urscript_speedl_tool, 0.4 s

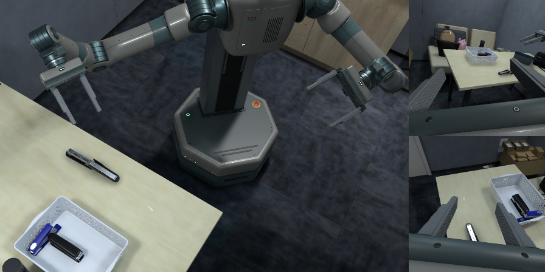R -275 1094 786, 50 56 -66, -82 5 -57, 75. L 467 1044 828, -84 16 -52, -54 -37 75, 128. Camera 1409, 7 83 55, 100 -9 0

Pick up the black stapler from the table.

speedl(in_tool([-0.222, 0.079, 0.032, 0.17, -0.58, -0.40]), a=5) # right
rq_move(106) # right
speedl(in_tool([0.001, -0.001, 0.001, 0.00, 0.00, 0.00]), a=5) # left
rq_move(0) # left
